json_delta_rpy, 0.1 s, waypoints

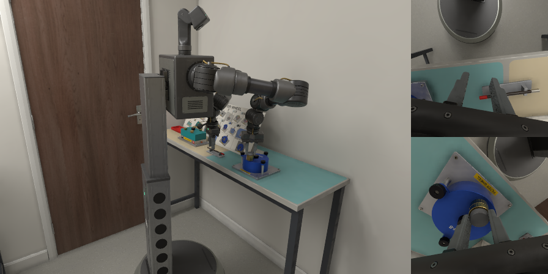R 387 -92 117, 5 16 -99, -95 31 0, 31. L 248 128 94, 0 0 -100, 5 100 0, 37. Base. Camera -313 -1297 639, 33 89 -30, 94 -34 1

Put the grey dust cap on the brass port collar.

{"right": {"position": {"x": 0.1, "y": 0.0, "z": -0.3}, "rotation": {"roll": -0.1, "pitch": 0.0, "yaw": 0.0}, "grip": 0.38}, "left": {"position": {"x": 0.3, "y": -0.1, "z": 0.3}}, "base": {"forward": 0.3, "left": 0.0, "turn_left": 0.0}}
